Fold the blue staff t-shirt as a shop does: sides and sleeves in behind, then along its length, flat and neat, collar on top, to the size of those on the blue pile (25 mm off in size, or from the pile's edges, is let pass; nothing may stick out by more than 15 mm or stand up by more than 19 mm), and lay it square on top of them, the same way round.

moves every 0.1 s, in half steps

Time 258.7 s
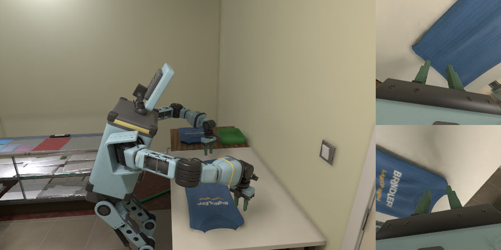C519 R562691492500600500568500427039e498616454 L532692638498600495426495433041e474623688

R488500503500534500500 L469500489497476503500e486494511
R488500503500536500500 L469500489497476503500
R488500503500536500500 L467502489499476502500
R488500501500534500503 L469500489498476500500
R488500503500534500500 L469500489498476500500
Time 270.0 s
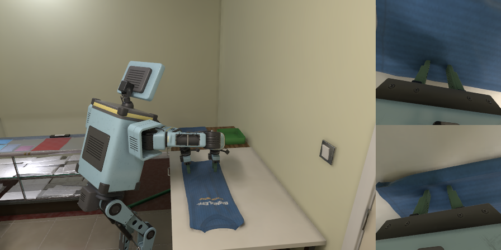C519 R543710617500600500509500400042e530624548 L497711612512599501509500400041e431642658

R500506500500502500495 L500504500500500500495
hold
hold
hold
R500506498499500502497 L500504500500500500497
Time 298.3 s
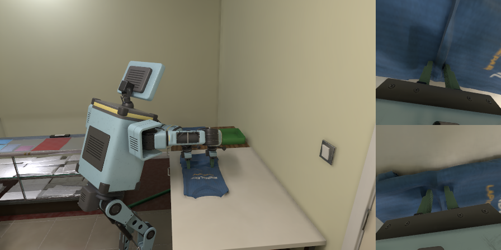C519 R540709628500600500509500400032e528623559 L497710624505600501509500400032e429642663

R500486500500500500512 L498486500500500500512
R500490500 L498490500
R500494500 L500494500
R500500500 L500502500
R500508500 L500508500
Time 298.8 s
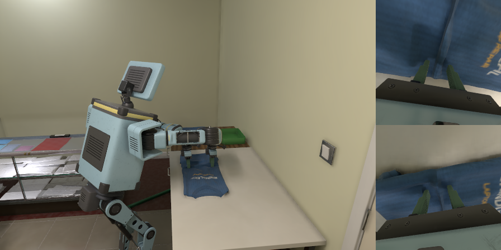C519 R540706628500600500509500400044e528622558 L497708624505600501509500400044e429641664

R500514500 L500514500
R500516500 L500516498
R500516500 L500516500
R500514500 L500512500
R500510500 L500510500
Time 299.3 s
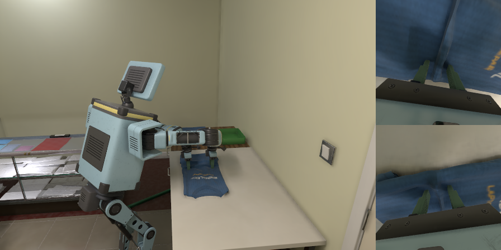C519 R540710628500600500509500400044e528624559 L497711624505600501509500400044e428643663

R500508500 L500508500
hold
hold
R500508500500500500496 L500506500500500500496
hold
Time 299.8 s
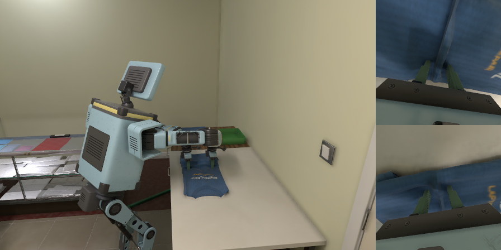C519 R540710628500600500509500400040e528624559 L497711624506600501509501400040e429643663

hold
hold
R500506498500500502496 L500506500498500500496
hold
hold
hold
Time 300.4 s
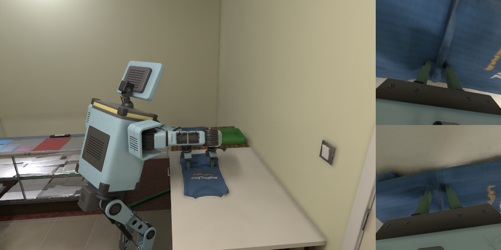C519 R540710628500600501509501400037e528624559 L497711624506600500509500400037e428643663

R500508498498500500496 L500506502500500500496
hold
hold
R500508498500500500496 L500506500500500502496
hold
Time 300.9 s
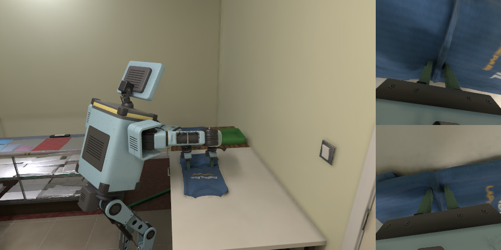C519 R540710628500600500509500400029e528624559 L497711624505600501509500400029e429643663

hold
R500508498500500500496 L500506500500500500496
hold
hold
R500508500499500502496 L500506502498500500496
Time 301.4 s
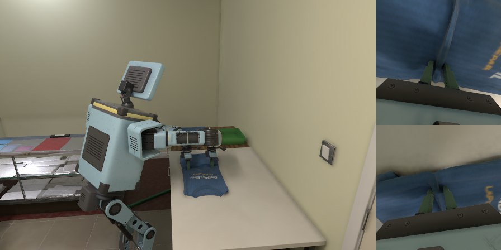C519 R540710628501600501509500400026e528624558 L497711624505600501509501400025e429643662

hold
L500506502500500500500
R500508498500500500496 L500506502500500500496
hold
hold
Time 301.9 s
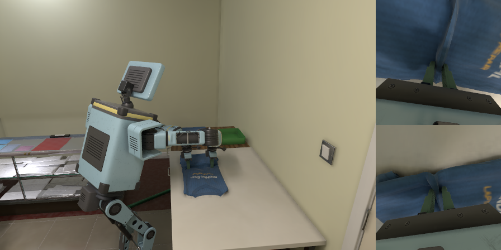C519 R540710628500600500508500400019e528624559 L497711624505600500509500400019e429643663

R500508498500500500496 L500506500500500500496
hold
hold
R500508500498500500493 L500506502500500500493
R500508500498500500493 L500506502500500500493
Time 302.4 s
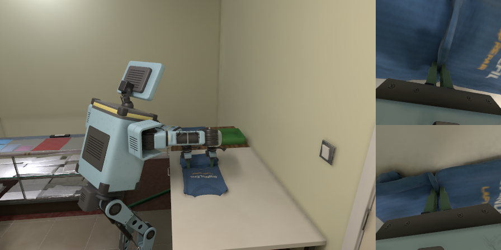C519 R540710628500600500509500400009e528624559 L497711624505600500509500400009e428643663

hold
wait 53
R500502500 L499502502
R500496502 L499496502
R501490504 L499488504
R501482506 L499480506
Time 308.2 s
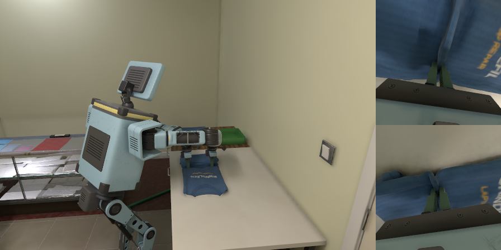C519 R540709628500600500509500400008e528624559 L497711624505600500509500400008e428642664

R500474508 L498474509
R498468511 L496470511500500502500e501478512
R499464515 L497466513e501474514
R500460516 L500464516499500502500
R498460519 L500462516499500502500
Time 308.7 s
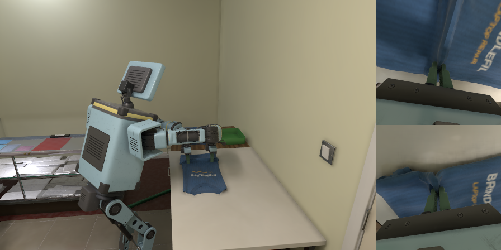C519 R540700632500600500509500400008e528620560 L496702628504600500509500400008e428637667

R499458521 L498460519
R499460521 L498460519500500502500
R499460521500500498500 L497460521
R497460523e495478514 L499460521500502502500
R497462523e494476518 L497460523
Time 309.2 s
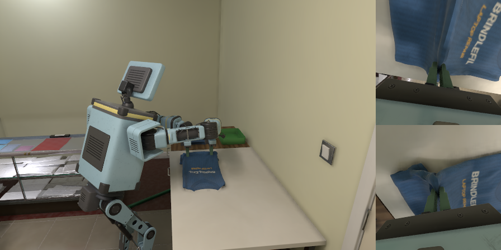C519 R539689637501600500509500400008e527615564 L496691633503600500509500400008e427632671

R500464525501500498500 L498462525499500502500
R498466525 L498464525
R498468527500500498500 L498468527500500502500
R499470529500500498500 L497470530500500502500
R498474527499500496500 L499472529500500502500
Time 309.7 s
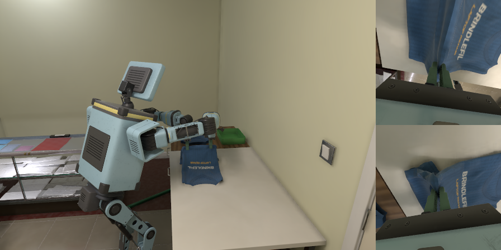C519 R538679644503600500509500400008e525611570 L495681640501600500509500400008e425627675

R498480525 L498478525e495480512
R499484521501500498500 L497482521
R498488517 L498486519
R499490515501500498500 L499490515499500502500
R498492511 L498494511
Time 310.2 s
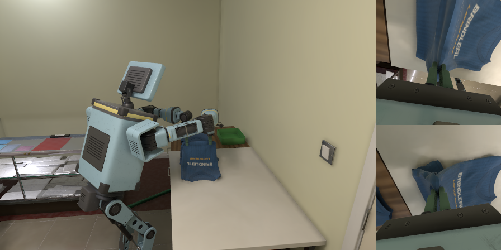C519 R538675650505600501509500400008e523609574 L495676646500600500509500400008e424623678

R499496506 L499496506
hold
hold
hold
hold
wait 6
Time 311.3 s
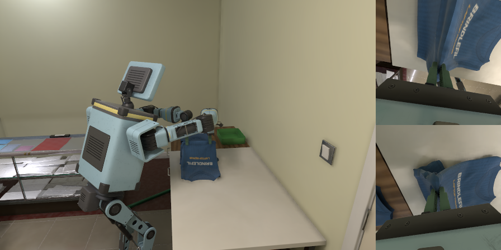C519 R538675651505600501509500400008e523609575 L495676647500600500509500400008e424623678

R500494500 L500496500
R500488500500500498500 L500490500
R500482500 L500486498502500500500
R500480500500500498500 L500484498
R500482498500500498500 L500484500
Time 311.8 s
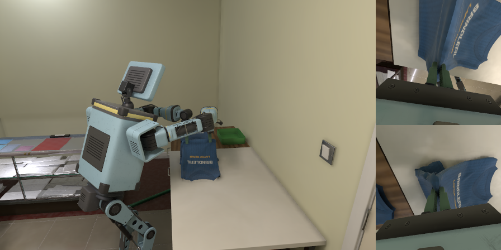C519 R538671651506600501509500400008e522607575 L495673647500600501509501400008e424622678

R500486498 L500488500
hold
hold
hold
B501501500
B504505500
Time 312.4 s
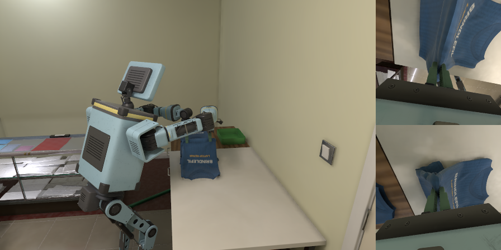C519 R538670650507600501509500400008e522606575 L495672647500600501509501400008e424621678

R500500502 B510511500
L499500504 B516518500
B521524500
B524529500
B527532500
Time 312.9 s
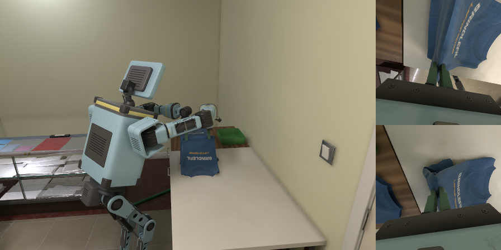C519 R537670664507600501509500400008e521606588 L493672660500600501509501400008e423621691

B529534500
B530535501
B530534501
B528532500
B525529500
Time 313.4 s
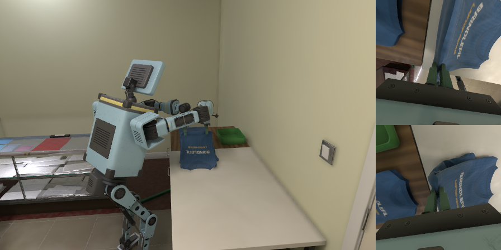C519 R534670689507600500509500400008e519606613 L491672685500600500509500400008e421621716

B521524500
B516519500
B511513500
B506506500
hold
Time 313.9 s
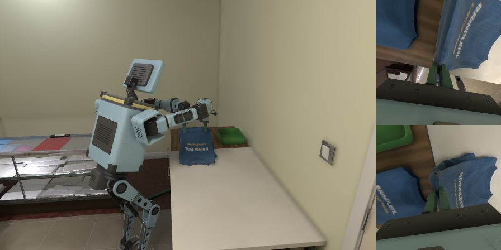C519 R533670701507600500509500400008e518606625 L490672697500600500509500400008e420621728

hold
hold
hold
hold
hold
